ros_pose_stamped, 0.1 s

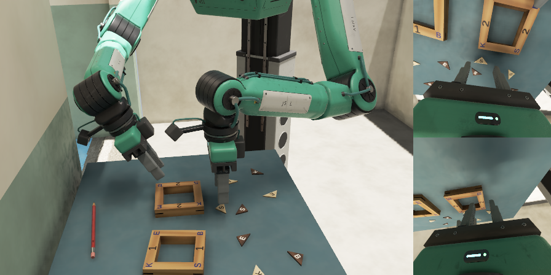R 585 160 62, -36 34 -87, -69 -72 1, 34. L 549 308 48, -1 0 -100, -72 -69 1, 54. Camera 1088 721 492, -69 -58 -43, -63 78 -3
right_pose: {position: {x: 0.5850, y: 0.1602, z: 0.0621}, orientation: {x: -0.896, y: 0.363, z: 0.239, w: 0.091}}
right_gripper: {position: 0.0338}
left_pose: {position: {x: 0.5494, y: 0.3079, z: 0.0481}, orientation: {x: 0.919, y: -0.394, z: -0.003, w: 0.003}}
left_gripper: {position: 0.0543}

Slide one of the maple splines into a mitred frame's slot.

right_pose: {position: {x: 0.5843, y: 0.1613, z: 0.0614}, orientation: {x: -0.891, y: 0.374, z: 0.240, w: 0.096}}
left_pose: {position: {x: 0.5493, y: 0.3078, z: 0.0480}, orientation: {x: 0.922, y: -0.387, z: -0.004, w: 0.005}}
